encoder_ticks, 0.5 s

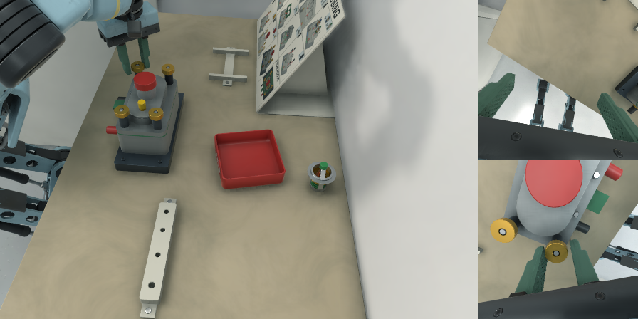R joints 6 141 55 120 132 -78 138, 399 -181 130, 2 0 -100, -97 -26 -1, 32. L joints 155 20 -79 85 -62 112 -107, 470 82 234, 0 0 -100, 0 -100 0, 110. Torso joints 273. Base. Camera 338 -941 661, 26 61 -75, 94 -33 5
2112,3654,2675,3418,3551,1158,3613,32,3810,2281,1151,3015,1339,3324,829,110,273,0,0,2048

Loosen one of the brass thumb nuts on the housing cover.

1977,3597,2837,3419,3477,1065,2915,0,3809,2281,1151,3015,1339,3323,829,110,274,0,0,2048
